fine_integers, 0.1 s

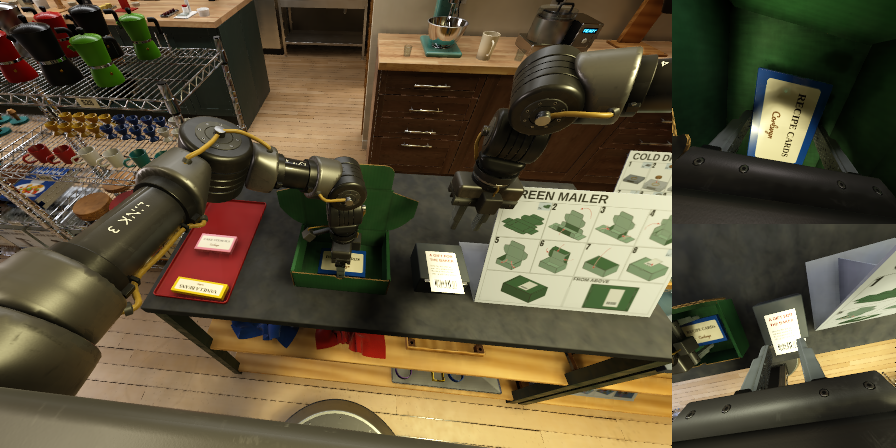R 520 -230 221, 0 0 -100, 0 -100 0, 35. L 528 29 21, 1 0 -100, 100 -1 1, 84. Base. Camera 126 7 657, 64 6 -76, 10 -100 0
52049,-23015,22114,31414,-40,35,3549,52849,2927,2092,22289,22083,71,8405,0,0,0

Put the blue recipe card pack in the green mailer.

52093,-22987,22113,31411,-40,21,3549,52778,3002,1791,22332,22131,-27,9705,17,0,1
